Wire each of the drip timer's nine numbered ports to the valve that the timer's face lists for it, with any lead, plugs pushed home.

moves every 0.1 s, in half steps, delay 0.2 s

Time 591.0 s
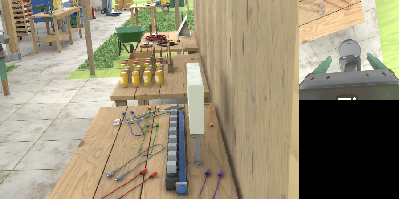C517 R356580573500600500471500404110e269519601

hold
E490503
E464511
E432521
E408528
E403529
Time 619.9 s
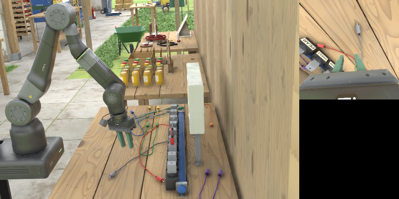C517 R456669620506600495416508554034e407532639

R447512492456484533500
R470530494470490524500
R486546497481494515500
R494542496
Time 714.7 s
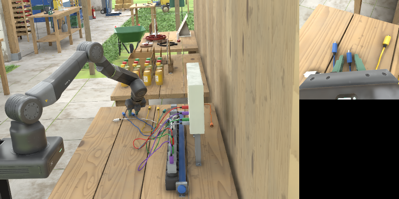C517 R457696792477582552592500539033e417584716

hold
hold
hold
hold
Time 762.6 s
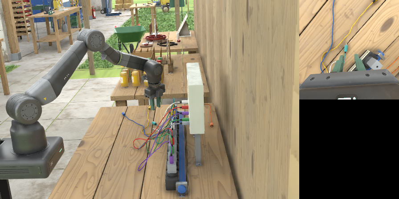C517 R492672747492596526579490560033e425567695

R496542496511518517500
R496542500507508508500
R500526498
R498510496
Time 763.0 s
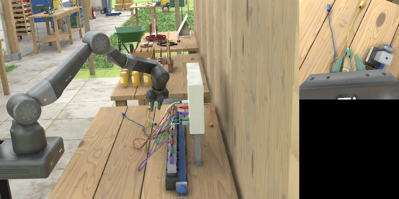C517 R491677747482590539591500542033e430572692

R498502498500500500500
hold
hold
R496506500
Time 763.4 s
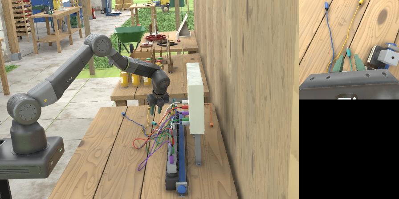C517 R491680747482590540591500541033e431573692

R494516504
R491534509500502500500
R489548513500504500500
R491548513
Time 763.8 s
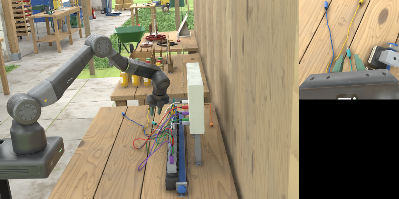C517 R490683748482590540591500541033e432575694

R494538506
R496530502
R496524500
R498516498
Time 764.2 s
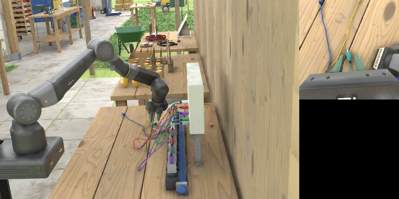C517 R489693750483590540592500540033e433581696

R500508498
hold
hold
R498498498500500500467
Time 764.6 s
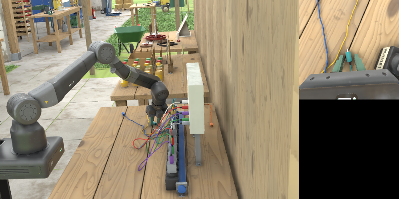C517 R489696750483590540592500540033e434582697

hold
hold
hold
hold
